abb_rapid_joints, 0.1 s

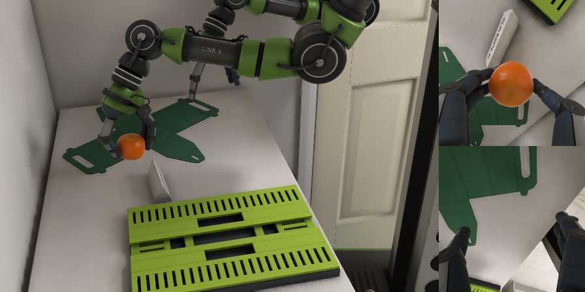R joints -19 -1 109 18 -71 153, 480 -53 108, 0 0 -100, -71 -71 0, 126, tips 0 -75 146, 12 74 147, -12 74 147. L joints -5 21 79 -30 -72 -131, 644 222 97, 0 0 -100, 74 67 0, 50, tips 0 34 145, 12 -34 147, -12 -32 146. Torso joints 759. Base. Camera 377 1190 686, 7 -85 -52, -100 -5 -4
T_ROB_R: MoveAbsJ [-18.6,-1.4,108.9,17.6,-71.3,153.3], vmax, fine, tool0;
T_ROB_R: g_MoveTo 126.1;
T_ROB_R: Set_thumb [0.0,-74.8,145.6];
T_ROB_R: Set_index [11.5,73.6,146.7];
T_ROB_R: Set_middle [-11.5,73.6,146.7];
T_ROB_L: MoveAbsJ [-5.1,20.6,78.9,-29.5,-72.2,-130.6], vmax, fine, tool0;
T_ROB_L: g_MoveTo 50.5;
T_ROB_L: Set_thumb [0.0,34.2,144.9];
T_ROB_L: Set_index [11.5,-34.2,146.6];
T_ROB_L: Set_middle [-11.5,-32.5,146.1];
Set_torso [758.7];
Set_base [0.0,0.0,0.0];

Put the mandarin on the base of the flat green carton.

T_ROB_R: MoveAbsJ [-18.4,-2.1,109.3,17.7,-71.3,152.4], vmax, fine, tool0;
T_ROB_R: g_MoveTo 121.9;
T_ROB_R: Set_thumb [0.0,-66.8,145.6];
T_ROB_R: Set_index [11.5,65.6,146.7];
T_ROB_R: Set_middle [-11.5,65.6,146.7];
T_ROB_L: MoveAbsJ [-6.7,21.6,78.2,-29.1,-72.4,-130.4], vmax, fine, tool0;
T_ROB_L: g_MoveTo 35.5;
T_ROB_L: Set_thumb [0.0,26.8,143.7];
T_ROB_L: Set_index [11.5,-27.0,145.6];
T_ROB_L: Set_middle [-11.5,-28.1,145.6];
